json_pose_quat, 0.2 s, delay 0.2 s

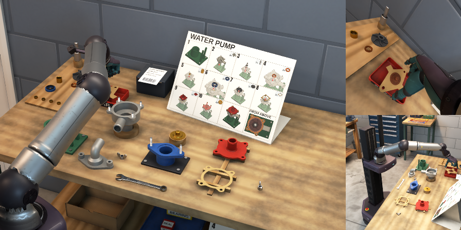R 717 321 79, 0 0 -100, 90 44 0, 68, tips 15 -10 123, 15 104 124, 6 43 74, -10 41 66, -21 39 59. Base. Camera -594 -1039 1187, 65 51 -56, 63 -78 2
{"arm": {"position": [0.717, 0.321, 0.079], "rotation": [0.001, -0.527, -0.850, 0.001], "gripper": 0.068, "thumb": [0.015, -0.010, 0.123], "index": [0.015, 0.104, 0.124], "middle": [0.006, 0.043, 0.074], "ring": [-0.010, 0.041, 0.066], "little": [-0.021, 0.039, 0.059]}, "base": [0.000, 0.000, 0.000]}

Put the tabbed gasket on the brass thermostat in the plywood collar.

{"arm": {"position": [0.716, 0.310, 0.080], "rotation": [-0.001, -0.584, -0.812, -0.003], "gripper": 0.035, "thumb": [0.016, 0.015, 0.107], "index": [0.015, 0.084, 0.116], "ring": [-0.010, 0.041, 0.065], "little": [-0.021, 0.040, 0.059]}}
